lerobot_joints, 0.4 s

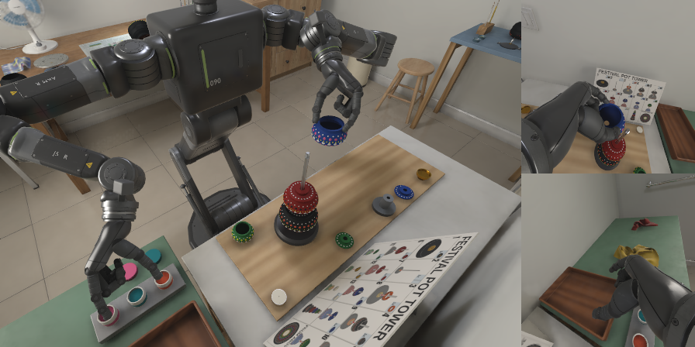R joints 80 89 -97 127 18 -72 157, 446 -463 995, 73 10 -67, 13 -99 0, 58, tips 15 -3 124, 15 97 125, 6 44 74, -10 41 66, -21 39 59. L joints 81 40 -62 132 46 -88 123, 443 40 1155, 29 -66 -69, -92 -40 0, 34, tips 15 -13 124, 15 -79 125, 6 -45 63, -10 -43 56, -22 -42 51. Torso joints 324. Base. Camera 741 -383 1515, -55 41 -73, 61 79 -1
{"right_j1.pos": 79.7, "right_j2.pos": 88.6, "right_j3.pos": -97.0, "right_j4.pos": 126.8, "right_j5.pos": 18.5, "right_j6.pos": -72.0, "right_j7.pos": 157.4, "right_grip.pos": 61, "right_thumb_x.pos": 15.3, "right_thumb_y.pos": -3.0, "right_thumb_z.pos": 124.2, "right_index_x.pos": 14.7, "right_index_y.pos": 97.4, "right_index_z.pos": 125.1, "right_middle_x.pos": 6.2, "right_middle_y.pos": 43.5, "right_middle_z.pos": 74.2, "right_ring_x.pos": -9.7, "right_ring_y.pos": 40.6, "right_ring_z.pos": 66.4, "right_little_x.pos": -21.4, "right_little_y.pos": 39.4, "right_little_z.pos": 59.1, "left_j1.pos": 80.7, "left_j2.pos": 39.9, "left_j3.pos": -61.6, "left_j4.pos": 132.1, "left_j5.pos": 46.3, "left_j6.pos": -87.5, "left_j7.pos": 122.5, "left_grip.pos": 36, "left_thumb_x.pos": 15.0, "left_thumb_y.pos": -12.5, "left_thumb_z.pos": 124.3, "left_index_x.pos": 14.9, "left_index_y.pos": -79.3, "left_index_z.pos": 125.5, "left_middle_x.pos": 6.2, "left_middle_y.pos": -44.7, "left_middle_z.pos": 62.5, "left_ring_x.pos": -10.1, "left_ring_y.pos": -43.3, "left_ring_z.pos": 55.7, "left_little_x.pos": -22.0, "left_little_y.pos": -41.6, "left_little_z.pos": 51.0, "t1.pos": 323.5, "forward.pos": 0.0, "left.pos": 0.0, "turn_left.pos": 0.0}

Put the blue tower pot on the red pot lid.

{"right_j1.pos": 79.8, "right_j2.pos": 88.7, "right_j3.pos": -96.9, "right_j4.pos": 126.9, "right_j5.pos": 18.6, "right_j6.pos": -72.1, "right_j7.pos": 157.2, "right_grip.pos": 61, "right_thumb_x.pos": 15.4, "right_thumb_y.pos": -3.1, "right_thumb_z.pos": 124.2, "right_index_x.pos": 14.8, "right_index_y.pos": 97.4, "right_index_z.pos": 125.1, "right_middle_x.pos": 6.3, "right_middle_y.pos": 43.5, "right_middle_z.pos": 74.3, "right_ring_x.pos": -9.7, "right_ring_y.pos": 40.6, "right_ring_z.pos": 66.6, "right_little_x.pos": -21.2, "right_little_y.pos": 39.4, "right_little_z.pos": 59.2, "left_j1.pos": 82.7, "left_j2.pos": 30.8, "left_j3.pos": -65.0, "left_j4.pos": 127.9, "left_j5.pos": 44.1, "left_j6.pos": -88.0, "left_j7.pos": 123.7, "left_grip.pos": 20, "left_thumb_x.pos": 16.0, "left_thumb_y.pos": -28.0, "left_thumb_z.pos": 122.5, "left_index_x.pos": 16.2, "left_index_y.pos": -64.9, "left_index_z.pos": 123.7, "left_middle_x.pos": 6.2, "left_middle_y.pos": -44.7, "left_middle_z.pos": 62.4, "left_ring_x.pos": -10.2, "left_ring_y.pos": -43.6, "left_ring_z.pos": 55.4, "left_little_x.pos": -21.4, "left_little_y.pos": -41.2, "left_little_z.pos": 51.4, "t1.pos": 322.8, "forward.pos": -0.1, "left.pos": 0.1, "turn_left.pos": 0.0}
